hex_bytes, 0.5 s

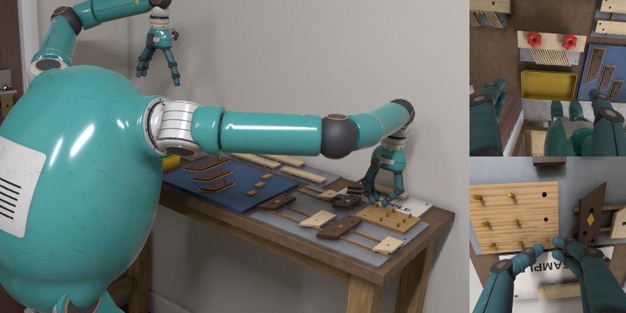R 413 615 1433, -6 100 2, -78 -6 63, 12, tips 0 -15 145, 12 14 147, -12 14 146. L -209 403 1791, 0 100 0, 79 0 -61, 126, tips 0 75 145, 12 -74 147, -12 -74 147. Base. Camera 640, 2 34 94, 100 -5 0

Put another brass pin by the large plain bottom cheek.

8017F982C800800800F978008467F48007BF8018007D4801800800800800800800000800800800800800800800800800800800800
